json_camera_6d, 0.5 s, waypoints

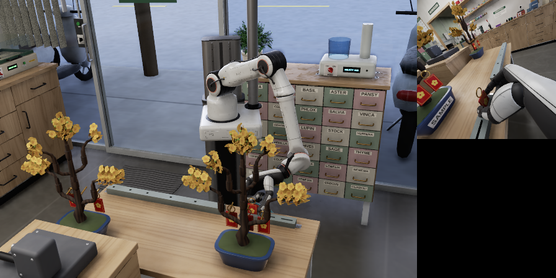R 176 271 1711, -29 83 -48, -93 -12 36, 22, tips 21 36 177, 22 97 178, 9 62 105, -14 57 94, -30 55 84. Base. Camera 1033, -6 -90 -43
{"arm": {"position": [0.176, 0.271, 1.711], "rotation": [-0.241, -0.544, -0.804, -0.926, -0.120, 0.358], "gripper": 0.022, "thumb": [0.021, 0.036, 0.177], "index": [0.022, 0.097, 0.178], "middle": [0.009, 0.062, 0.105], "ring": [-0.014, 0.057, 0.094], "little": [-0.030, 0.055, 0.084]}, "base": [0.000, 0.000, 0.000]}

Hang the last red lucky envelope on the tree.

{"arm": {"position": [0.151, 0.225, 1.697], "rotation": [-0.247, -0.530, -0.811, -0.926, -0.116, 0.358], "gripper": 0.005, "thumb": [0.022, 0.050, 0.174], "index": [0.024, 0.083, 0.175], "middle": [0.009, 0.062, 0.099], "ring": [-0.014, 0.057, 0.089], "little": [-0.029, 0.056, 0.080]}, "base": [0.000, 0.000, 0.000]}
